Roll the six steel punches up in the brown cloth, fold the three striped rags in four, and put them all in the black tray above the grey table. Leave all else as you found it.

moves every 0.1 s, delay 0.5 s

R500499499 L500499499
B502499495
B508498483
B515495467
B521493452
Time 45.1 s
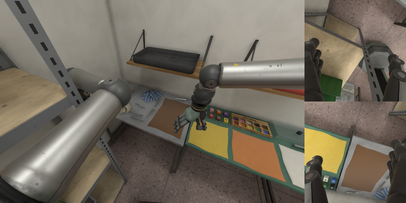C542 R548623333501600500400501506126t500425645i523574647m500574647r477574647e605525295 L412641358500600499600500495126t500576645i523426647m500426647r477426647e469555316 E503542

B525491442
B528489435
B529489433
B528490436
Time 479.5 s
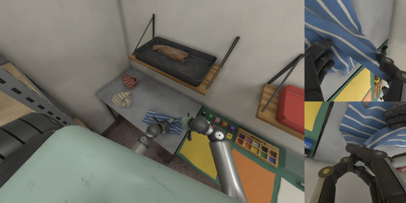C555 R551671328495587549400497497000t500497643i523493642m500509649r477491642e574636218 L529690332552568551557427539084t500551645i523450647m500450647r477450647e449634228 E523554

R501502486500504504500 L495500489
R501503485499504504500 L495499489
R500503486499505503500 L495499489
R500501492500503502500
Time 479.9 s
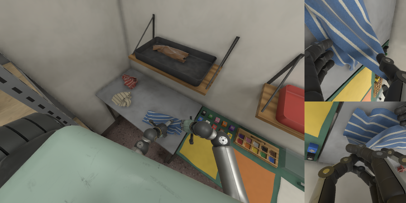C555 R553673323495587550400494501000t500497643i523493642m500509649r477491642e574637213 L525689327551568552555427541084t500551645i523450647m500450647r477450646e446632223 E523554

R500500497
hold
hold
hold
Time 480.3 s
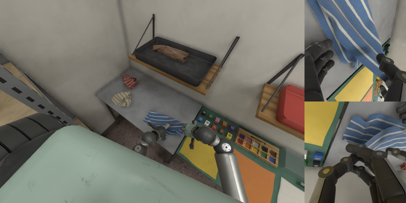C555 R553674318493587549401488508000t500497643i523493642m500509649r477491642e572637207 L523689322551568552555427541084t500551645i523450647m500450647r477450646e444630219 E523554

hold
R498499499
R498499499
hold
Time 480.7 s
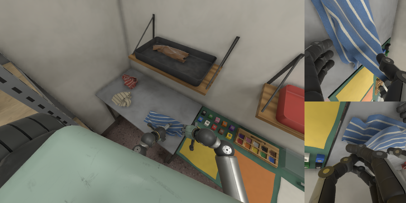C555 R553674317493587549401487508000t500497643i523493642m500509649r477491642e573637206 L523689322551568552555427541084t500551645i523450647m500450647r477450646e444630218 E523554

hold
L499499499
L503500498499499499500e498501502
L509500496498497497500e497502506
L512500498497496497500e501503507
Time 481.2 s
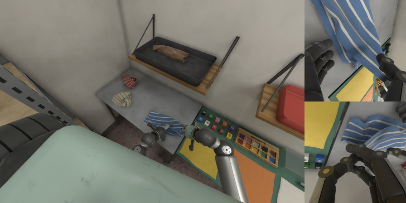C555 R553674317493587549401487508000t500497643i523493642m500509649r477491642e573637206 L523689322551568552555427541084t500551645i523450647m500450647r477450646e444630218 E523554

L513500501497496498500e507503506
L512500505498498498500e508504508
L509500507e504505511
L507499509e502505513
L506499509e504504512
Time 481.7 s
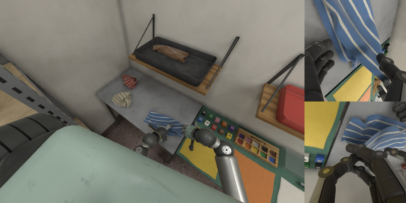C555 R553674317493587549401487508000t500497643i523493642m500509649r477491642e573637206 L526690321551568552551427545084t500551645i523450647m500450647r477450646e443631220 E523554

L507499510e507504510
L507500509e508504509
L507499509e508503509
L507499509e508503510
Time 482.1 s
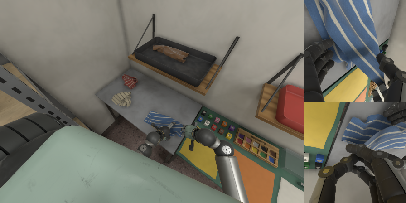C555 R553674317493587550401487508000t500497643i523493642m500509649r477491642e573637206 L530690324552568552549427548084t500551645i523450647m500450647r477450646e446633225 E523554

L505499507
L502499503
hold
hold
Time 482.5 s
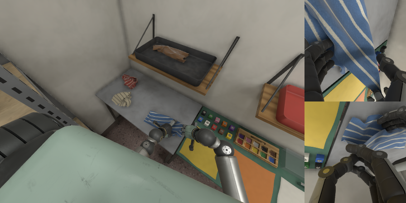C555 R553674317493587549401487508000t500497643i523493642m500509649r477491642e573637206 L534690329552568552549427547084t500551645i523450647m500450647r477450646e449634229 E523554

R499495500501501500500
R499492502502501500500
R499491503503501500500
R499491503503501500500
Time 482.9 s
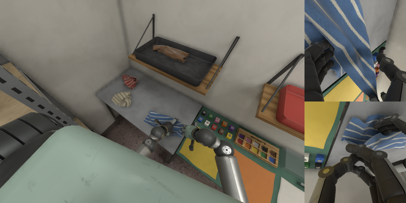C555 R553674317493587549401487508000t500497643i523493642m500509649r477491642e573637205 L535690331552568552549427547084t500551645i523450647m500450647r477450646e450635231 E523554

R499491502503501500500
R499491502503501500500
R499491502503502500500
R499491502503502500500
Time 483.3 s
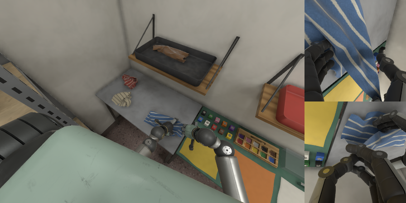C555 R553672318493585552401487509000t500497643i523493642m500509649r477491642e574637205 L536690331552568552549427547084t500551645i523450647m500450647r477450646e450635231 E523554

R499494501
R499498500501500499500
hold
hold
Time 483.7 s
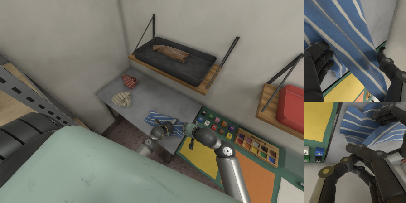C555 R553668319494583555402486510000t500497643i523493642m500509649r477491642e576636204 L535690331552568552549427547084t500551645i523450647m500450647r477450646e450635231 E523554

hold
R499500500 L493499492t500496500i500501500m500501500r500502500
R498501500 L486499486t500492500i500504500m500505500r500505500
R497501500 L483498484t500489500i500508500m500508500r500509500
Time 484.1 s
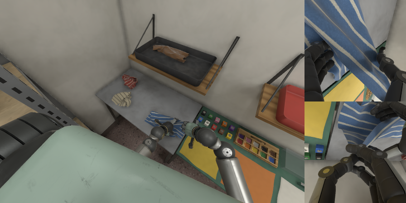C555 R553667319495582557402487511000t500497643i523493642m500509649r477491642e579635204 L535690331552568552549427547084t500551645i523450647m500450647r477450647e450635231 E523554

R497502501 L481496486500500501500t500490500i500510500m500511500r500511500e490493483
R497503502499500500500 L473492491499502506500i500511500m500512500r500512500e495493483
R498503502498500500500 L464488496497504511500i500511500m500512500r500512500e493496490
R497503503498500500500 L460486501495504513500t500495500i500512500m500512500r500511500e488500500
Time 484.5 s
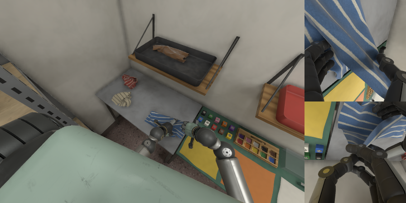C555 R552667320495582557402486511000t500497643i523493642m500509649r477491642e579635204 L533690328552568552549427547080t500549645i523451647m500451647r477451646e448634228 E523554

R496504503498500500500 L460487506494503514500t500492500i500505500m500505500r500505500
R497504503 L468492511492501513500t500495500i500505500m500505500r500505500e501507516
R498504502499500500500 L477495515489499512500t500495500i500504500e512510525
R498504501 L483498517488498511500t500495500e507512537
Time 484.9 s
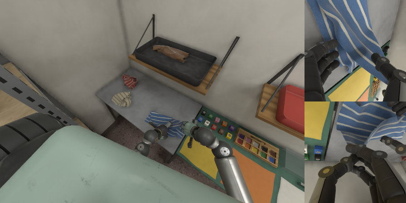C555 R552668321495583556402487511000t500497643i523493642m500509649r477491642e578636206 L521687324547574549557433547059t500540645i523463647m500464647r477464647e444631221 E523554

R497504502 L483498519487498510500t500492499i500504499m500504499r500503500e497513548
R497503503499500500500 L482499520487498511500t500499500i500501500m500501500r500501500e493512552
R497503503 L482498519488498510500t500499500m500501500e497508548
L489498511493498506500i500499500m500499500r500499500e500503528
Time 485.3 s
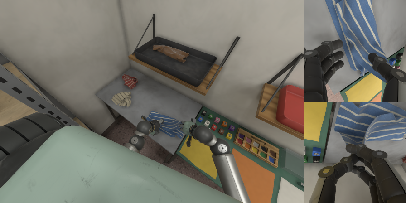C555 R551670322495584554402487511000t500497643i523493642m500509649r477491642e577636208 L507683328532587538569451553046t500534645i523470647m500471647r477471647e444634227 E523554

Le500501510
Lt500499500
R499499498
hold
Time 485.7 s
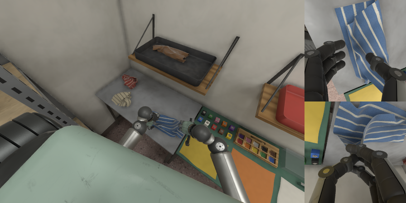C555 R550672323495585553402487512000t500497643i523493642m500509649r477491642e577636210 L499683336517596521573473563040t500530645i523472647m500473647r477473647e443638247 E523554

hold
R500500500
R500500500
hold
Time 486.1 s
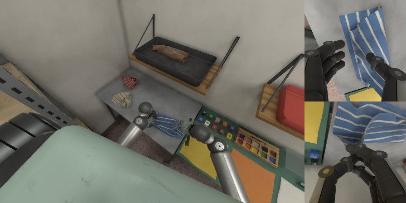C555 R549672323495585553402487512000t500497643i523493642m500509649r477491642e577636210 L498683337515597519573476564040t500530645i523472647m500472646r477472647e442639250 E523554

hold
L500507504496498503500
L500514509493496505500
L500516512492495506500
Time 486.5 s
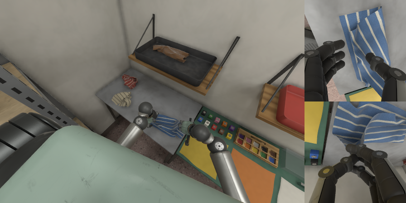C555 R550673323495585553402487512000t500497643i523493642m500509649r477491642e578636210 L498683337515597519573476564040t500530645i523472647m500472646r477472647e442639250 E523554

L500516511491494506500
L499515511491494506500
L500514509493495505500
L500511505496497503500
L500509501
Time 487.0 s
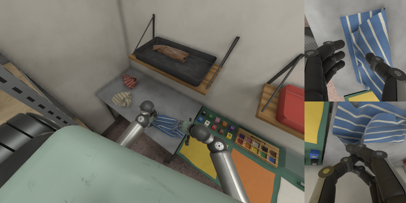C555 R550673324495585553402487512000t500497643i523493642m500509649r477491642e578636210 L498688339510599513572484568040t500530645i523472647m500472646r477472647e445639258 E523554

L499508499
L499507499
L499507499
L500507499
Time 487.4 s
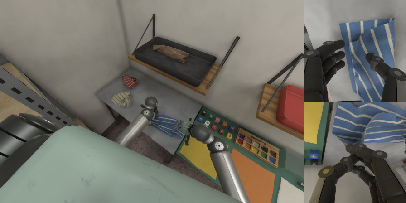C555 R549673323495585553402487512000t500497643i523493642m500509649r477491642e578636210 L498695343501600501567498575040t500530645i523472647m500472646r477472647e450638267 E523554

L500504500
hold
hold
hold
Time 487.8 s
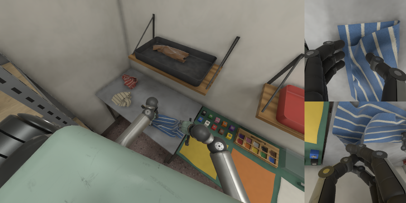C555 R549673323495585553402487512000t500497643i523493642m500509649r477491642e578636210 L498698344500600501566499575040t500530645i523472647m500472646r477472647e451638267 E523554

hold
L500500500499500501500t500498500i500502500m500501500r500502500
L500500501498500502500t500495500i500505500m500505500r500505500
L501499501498500501500
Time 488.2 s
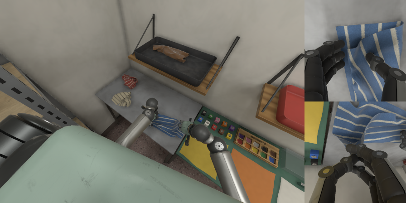C555 R549673323495585553402487512000t500497643i523493642m500509649r477491642e578636210 L498700344500600501566499575040t500530645i523472647m500472646r477472647e451638267 E523554

L501499501t500495500i500505500m500505500r500505500
L501499501t500495500i500505500m500505500r500505500
L501499501t500495500i500505500m500505500r500505500
L502499501t500495500i500505500m500505500r500505500
L502499501t500495500i500505500m500505500r500505500
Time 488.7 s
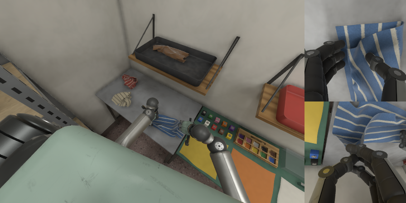C555 R549673323495585553402487512000t500497643i523493642m500509649r477491642e578636210 L498700344499600499566502575035t500527645i523474647m500474646r477475647e452638269 E523554

L501499501t500495500i500505500m500505500r500505500
L501499501t500495500i500505500m500505500r500505500
L501499501t500495500i500505500m500505500r500505500
L501499501t500495500i500505500m500505500r500505500
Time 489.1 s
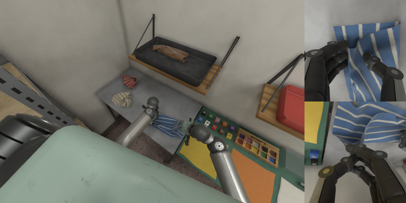C555 R549673323495585553402487512000t500497643i523493642m500509649r477491642e578636210 L499700345499600498566502575024t500522645i523480647m500480646r477480647e453638270 E523554

Lt500495500i500505500m500505500r500505500
Lt500495500i500505500m500505500r500505500
Lt500495500i500506500m500505500r500505500
Lt500495500i500506500m500505500r500505500
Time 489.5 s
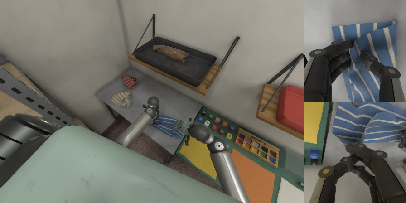C555 R549673323495585553402487512000t500497643i523493642m500509649r477491642e578636210 L500700345499600498566502575014t500517645i523485647m500485647r477486647e453638271 E523554

Lt500495500i500506500m500506500r500506500
Lt500494500i500506500m500506500r500506500
Lt500498499m500508499r500506499
Lt500493497i500503498m500506497r500504498
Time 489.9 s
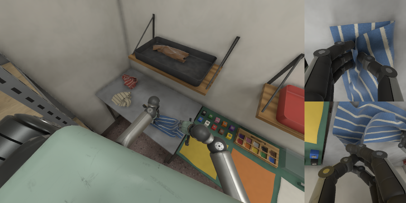C555 R549673323495585553402487512000t500497643i523493642m500509649r477491642e578636210 L500700346499600498566502575004t500512645i523491647m500491647r477491647e453637271 E523554

Lt500484493i500507497m500511495r500508497
Lt500477488i500510495m500514493r500510495
Lt500476488m500516493r500511495
Lt500478488
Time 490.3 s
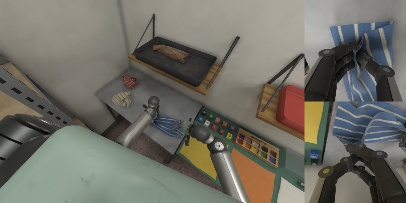C555 R549673323495585553402487512000t500497643i523493642m500509649r477491642e578636210 L500700346499600498566502575001t500511647i523497647m500492649r477496648e453637271 E523554

hold
hold
Lr500505497
hold
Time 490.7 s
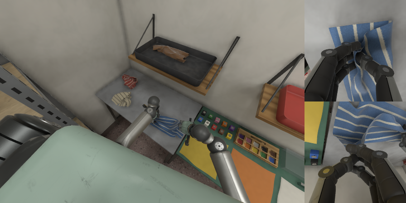C555 R549673323495585553402487512000t500497643i523493642m500509649r477491642e578636210 L500700346499600498566502575000t500508645i523505644m500491649r477501645e453638271 E523554

hold
R501499500 L500494500
R502499501 L500488501
R503499502500499499500 L499486504501501500500
R504498503 L499486506502501499500
R505497504500497497500 L499485509505502497500
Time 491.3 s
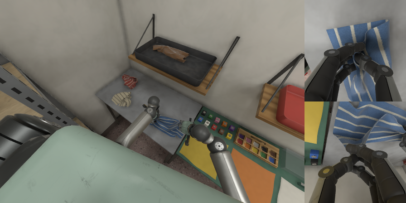C555 R549673323495585553402487512000t500497643i523493642m500509649r477491642e578636210 L500700346499600498566502575000t500507645i523508642m500490649r477503644e453637271 E523554

R506497506500496496500 L498484512507504496500
R507497507501495496500 L497484514508505496500
R507497507501495496500 L498484515509504495500
R508497508500495496500 L501486515509503495500
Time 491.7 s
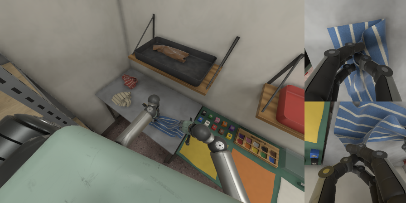C555 R551673324495585553401488511000t500497643i523493642m500509649r477491642e577636211 L500695347499600499567501574000t500507645i523508642m500490649r477504644e452637272 E523554

R509496510500494495500 L503488516509503497500
R509497512500493495500 L504489517509502498500
R510497513500493495500 L505490518509502498500
R510497512500493495500 L506491518509502497500
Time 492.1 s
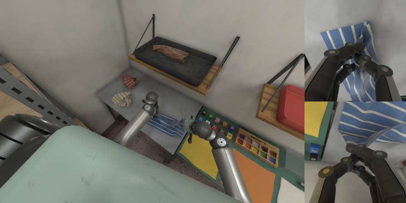C555 R554672327496585553400493504000t500497643i523493642m500509649r477491642e579635214 L499688353505599510571489570000t500507645i523508642m500490649r477504644e452638270 E523554

R510497511501493495500 L506491516509501497500
R506498506 L504494509
R502498501500499499500 L501497502502500500500
hold
